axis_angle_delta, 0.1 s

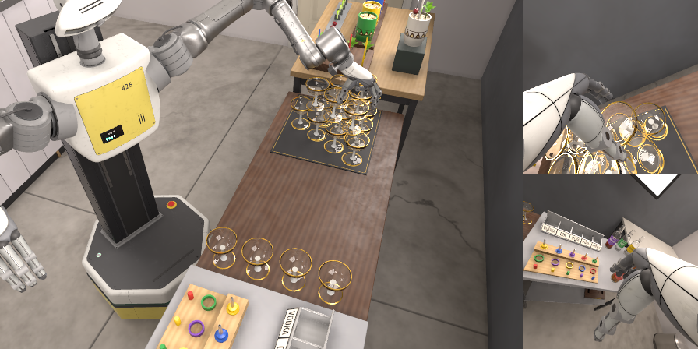R 495 -416 402, 0 0 -100, 100 0 0, 104, tips 9 -10 133, 25 112 135, 7 113 135, -11 113 131. L 547 626 220, 0 0 -100, -78 -63 0, 96, tips 10 5 134, 26 -107 135, 7 -107 135, -11 -43 70. Base. Camera 1100 -405 1043, -48 50 -72, 72 69 0

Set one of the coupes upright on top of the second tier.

right position: 0.0 0.0 0.0
left position: 0.4 -1.2 2.9; rotation: -0.02 0.05 -1.00 1.0; gripper: 10.1; thumb: 0.0 0.2 0.0; index: 0.0 -0.2 0.0; middle: 0.0 -0.3 0.0; ring: 0.0 0.0 0.1
base: 0.0 0.0 0.0
